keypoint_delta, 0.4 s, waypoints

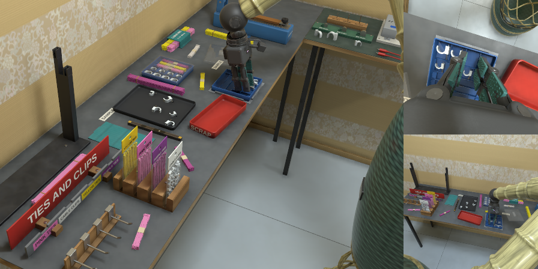R 200 805 1357, 26 97 -2, -41 9 -91, 26. Base. Camera 841, 5 60 80, 100 -8 0

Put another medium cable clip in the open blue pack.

R499490500504500507497501492 B500500500
